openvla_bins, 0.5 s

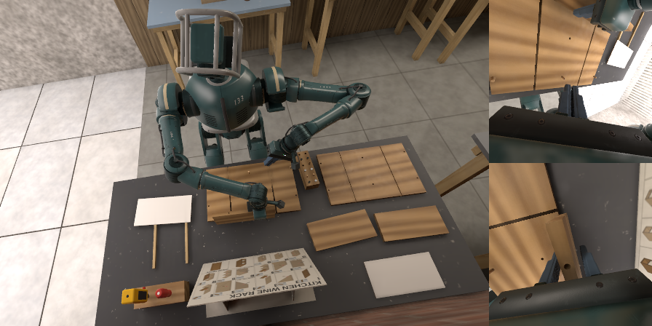R 63 212 1064, 8 48 87, 9 87 -49, 36. L 97 -1 1047, -50 47 73, -86 -16 -48, 2. Base. Camera 1105, -8 -48 -87

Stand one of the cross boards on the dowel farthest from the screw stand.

132 136 143 128 128 128 84 128 128 128 128 128 128 14 128 128 128
